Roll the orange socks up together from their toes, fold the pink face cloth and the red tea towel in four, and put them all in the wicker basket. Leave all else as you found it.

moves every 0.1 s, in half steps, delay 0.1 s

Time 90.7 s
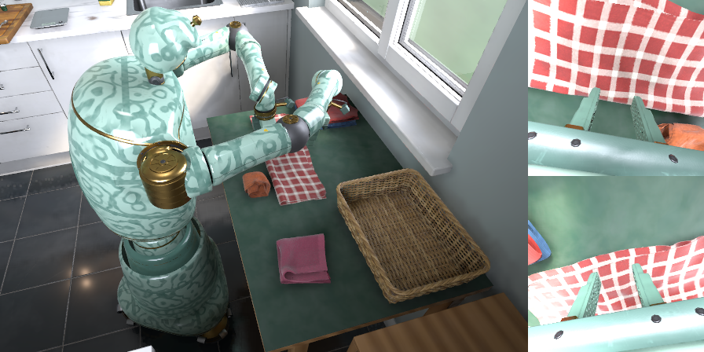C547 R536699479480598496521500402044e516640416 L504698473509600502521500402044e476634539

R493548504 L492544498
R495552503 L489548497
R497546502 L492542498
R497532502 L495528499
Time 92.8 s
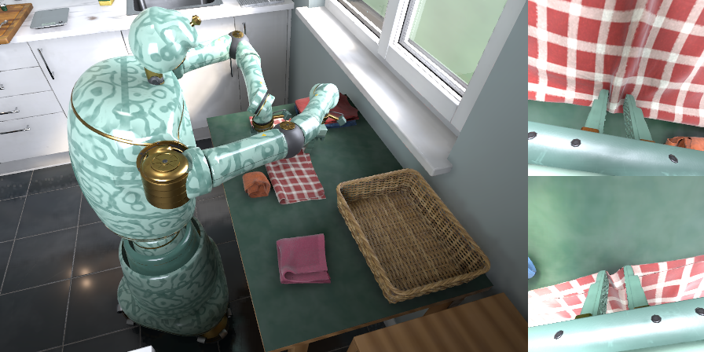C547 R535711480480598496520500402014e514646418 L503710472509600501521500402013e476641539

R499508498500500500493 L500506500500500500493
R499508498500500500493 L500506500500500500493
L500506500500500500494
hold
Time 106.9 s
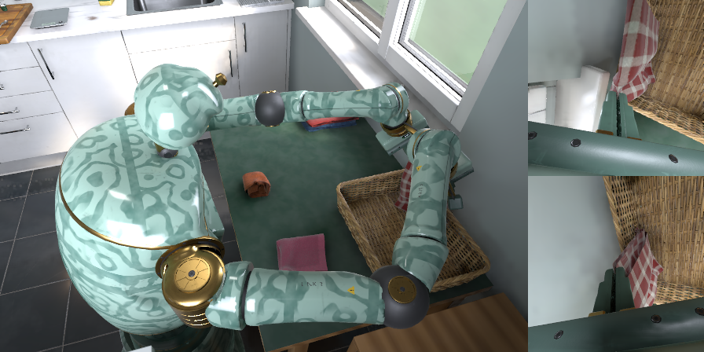C547 R606662385548585523418552479002e551630307 L598662416553585505418553478002e504636438

R421578477490500534500 L418578479491500536500
R420580478490500534500 L416578480491500536500
R423576480490500534500 L423574480490500534500
R430572483492500533500 L429572482492500533500
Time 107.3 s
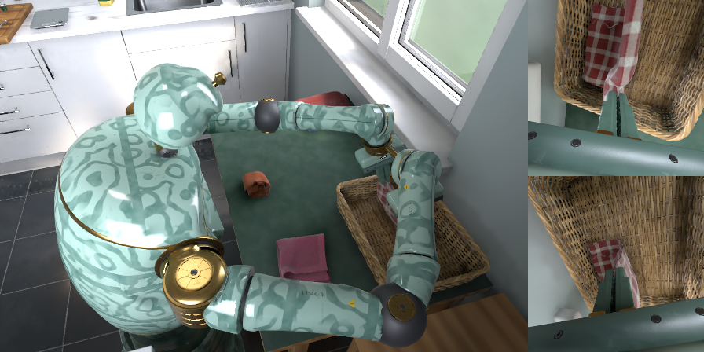C547 R589680380526595517408529476002e551637303 L581680411531595499408530475002e502646444

R440568485492500530500 L437568484493500532500
R452564486493500527500 L450562486493500527500
R464556491493500523500 L462556490493500523500
R470550492493500520500 L468552493494500522500
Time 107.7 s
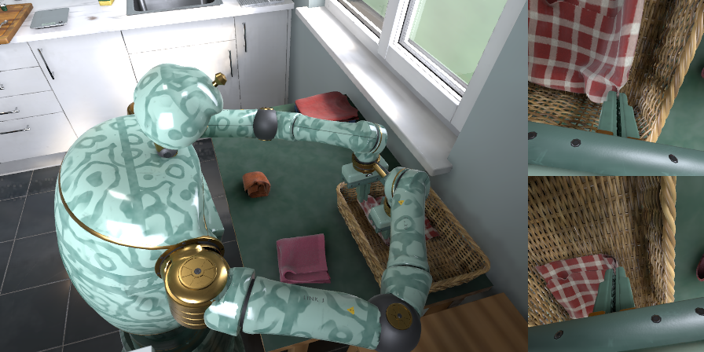C547 R576696377503599511403505475002e550645302 L568696408508599493404506474002e501656445

R475542494496500516500 L475542494495500519500
R483530494498500513500 L483530494495500512500
R489518497500500507500 L489516497497500506500
R496506500499500503500
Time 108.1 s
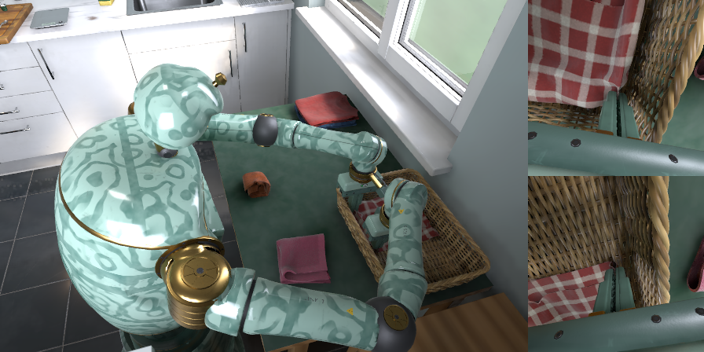C547 R572703376493599509403495475002e550648303 L564703407498599490403496474002e500658443

hold
hold
R497498499
hold
hold
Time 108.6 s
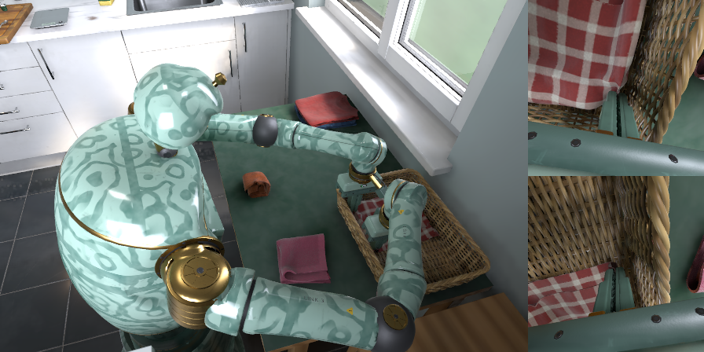C547 R572703376493599509403495475002e550649303 L564703407497599490403495474002e500659443

hold
hold
R498498501 L498500501
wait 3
R500500500500500500510 L500498500500500500510
R501498497500500500513 L498498501500500500512
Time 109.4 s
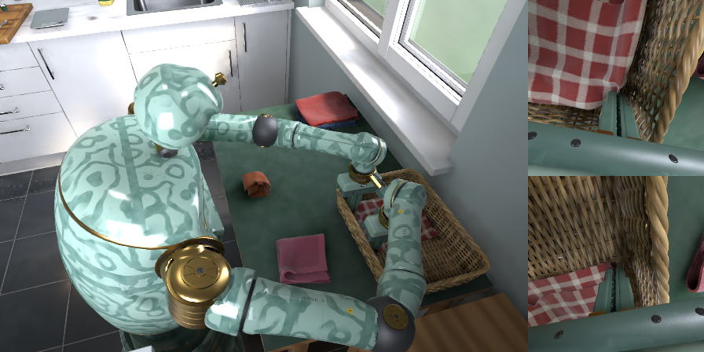C547 R572703376493599509403495475013e550649303 L564704407497599490403495474007e500659443

R500498493 L499498503
R501496490500500500507 L498496504500500500508
R504488486 L496486505
R503474482 L497474506
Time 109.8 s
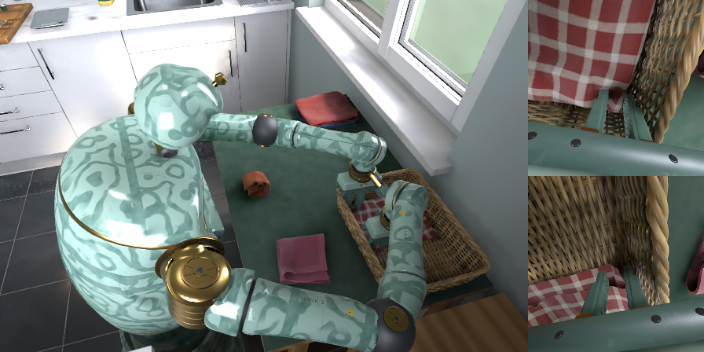C547 R573702374492599509403495475022e550648301 L564702408497599490403495474022e500658444

R502452480499500498500 L498452508503500501500
R500434481496498498500 L495432508504500500500
R492420486497490495500 L485424509506502499500
R476420491498480492517 L472428512506502499526
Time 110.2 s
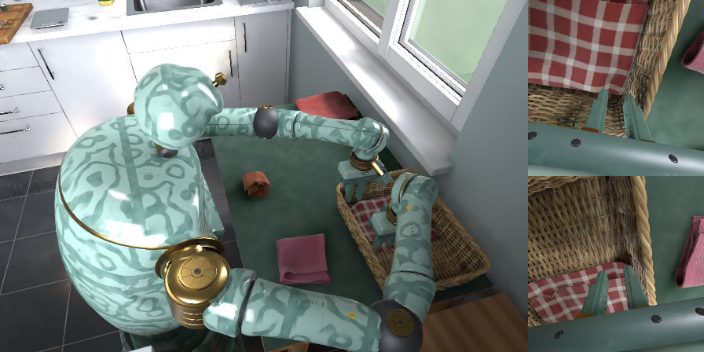C547 R573691370494600507404496473022e550643299 L563691409498600492403496475022e501653446

R450442486500458493500 L447450520505504501500
R428468480503438494519 L421478528503506505540
R414486477505424492500 L401498533501508506526
R404496475507416491500 L391508536501508506526
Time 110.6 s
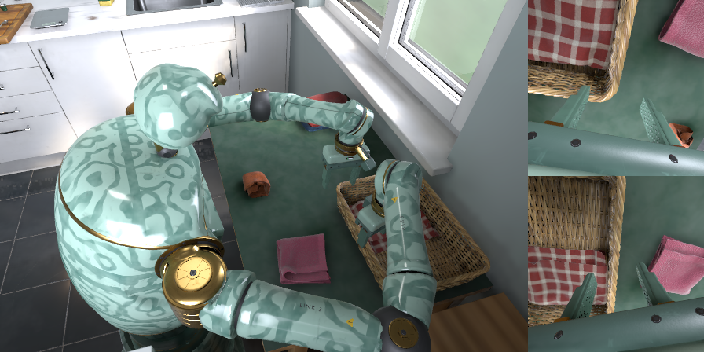C547 R561681367498600507420503440056e549635293 L550683414497600496403496478074e498647458

R400502473508414490500 L388510538500508507500
R402506472508416490500 L386508539501508509500
R411520476507426491500 L386506539501508509500e439500569
R422536479505440492503 L388504538500508507500e435502564
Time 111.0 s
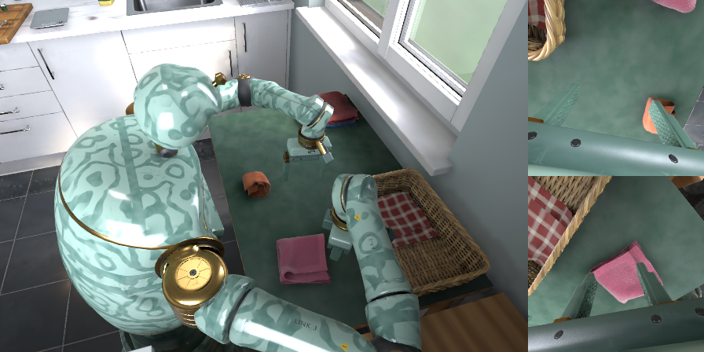C547 R540681361500599513472512405056e545635282 L526684423494600497402493484096e485647477

R436552482502454496500 L391508536500508507500e434502558
R448560487501468497500 L397514533501508509500
R463552489501480497500 L411524530501506506500
R477534493502488499500 L426532525500504504500
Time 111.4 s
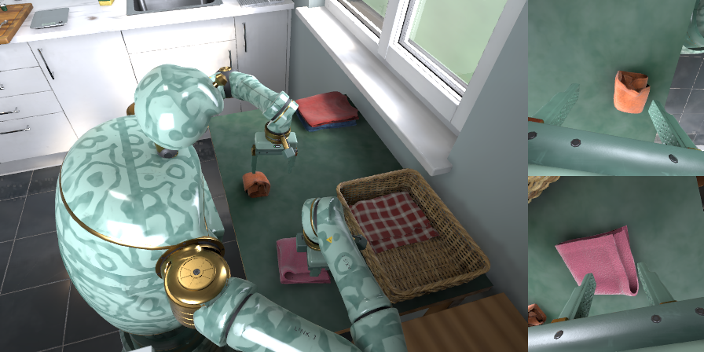C547 R527693357499599515503515401059e543640278 L503687431490599498401490489096e471648490

R489516497502494499500 L447528517
R497504499500498500500 L467520510
L482510506
L494504501
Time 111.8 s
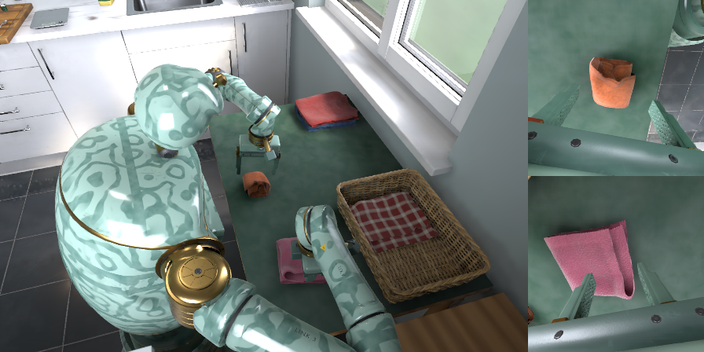C547 R525696357499599515507515401059e542643277 L493692435489599498401488491096e461651495

L499500498
hold
R497504499500500500503
R499528498
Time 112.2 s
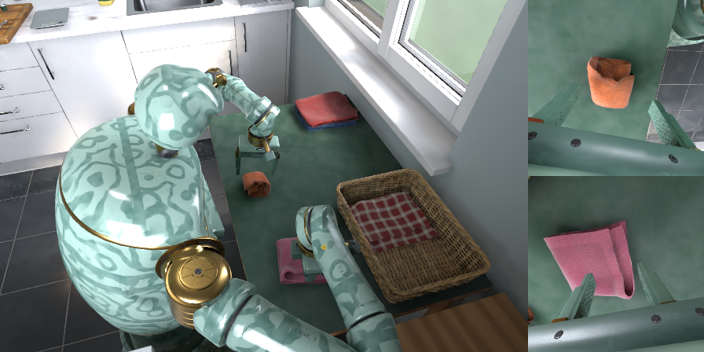C547 R525696357499599515507515401059e542643277 L493693435488599498401488491096e460652495

R500552496
R500556496499500498500
R499550498
R500534500
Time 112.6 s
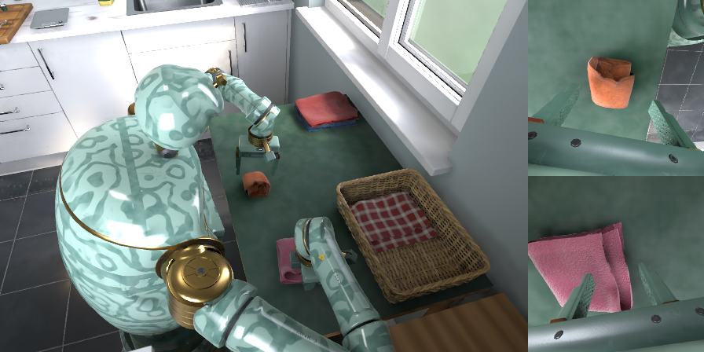C547 R525707356499599515508515401062e542648277 L493693435488599498401488491096e460652495

R500516500500500500500
R497508499
R498504501500500500484
R499504505
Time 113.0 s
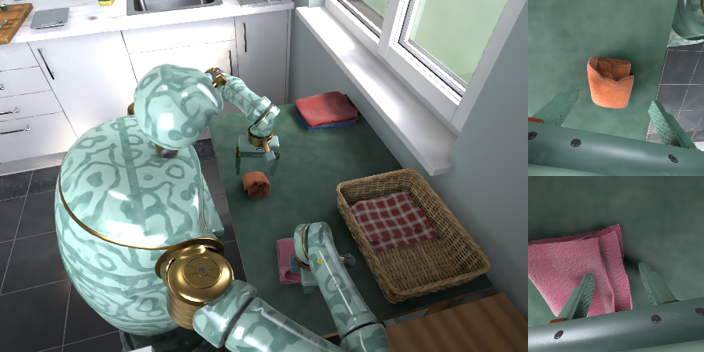C547 R525710356499599515508515401062e541650277 L493693435488599498401488491096e460652495

R498504513498500501476
R498504515
R496506514497500499490
R497504518498500501490
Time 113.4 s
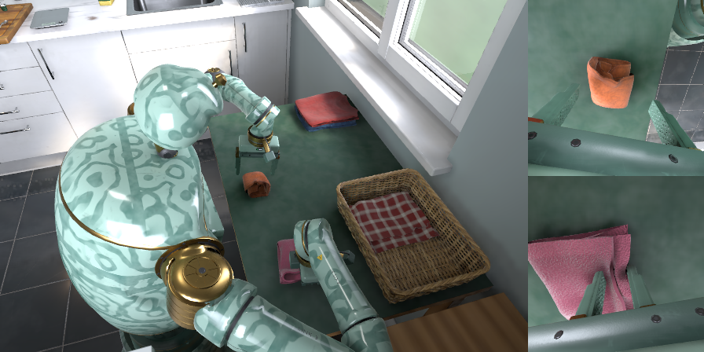C547 R525709359499599516508516402024e543650280 L493693435488599498401488491096e460652495

R497504518498500501490
R496506521500500500490
R497506518500500500493
R496504514500500500493
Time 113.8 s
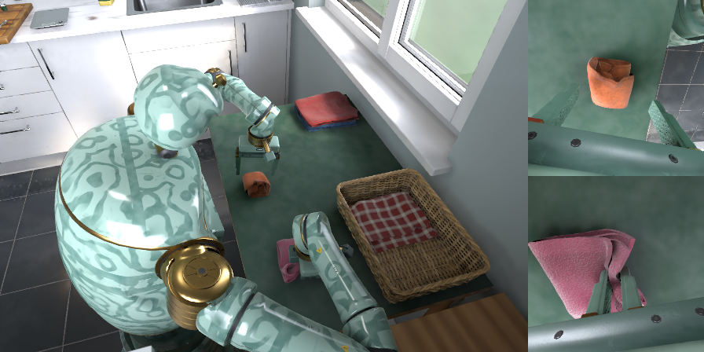C547 R525709362500599515507515401012e545651284 L493693435488599498401488491096e461652495

R496506509501500502494
R497508506501500502494
R498506504501500502495
hold
hold
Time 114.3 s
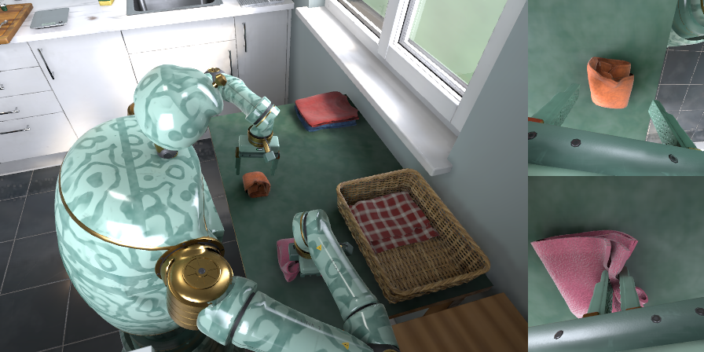C547 R525709363499599514507514401011e545651285 L493693435488599498401488491096e460652495

R497496506
R496484509
R495462512500502500500
R495438512500508500500
